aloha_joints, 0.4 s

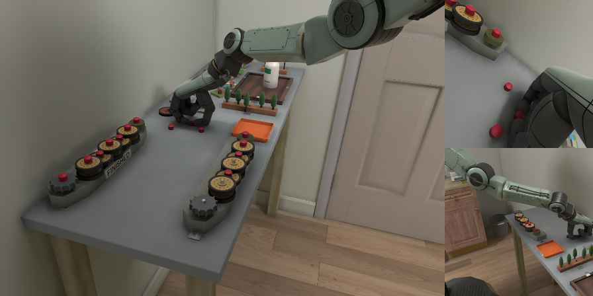R joints 17 41 34 28 -47 -50, 781 -125 737, 0 0 -100, 95 31 0, 4, tips 22 39 129, 24 71 130, 8 52 89, -13 48 80. Torso joints 654. Base. Camera 185 562 1198, 50 -70 -51, -80 -59 3
[0.299, 0.721, 0.591, 0.497, -0.820, -0.865, 0.03, 0.022, 0.039, 0.129, 0.024, 0.071, 0.130, 0.008, 0.052, 0.089, -0.013, 0.048, 0.080, 0.654, 0.000, 0.000, 0.000]

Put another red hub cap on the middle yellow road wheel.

[0.300, 0.711, 0.612, 0.489, -0.832, -0.856, 0.00, 0.023, 0.042, 0.127, 0.025, 0.067, 0.129, 0.008, 0.052, 0.084, -0.013, 0.048, 0.074, 0.654, 0.000, 0.000, 0.000]
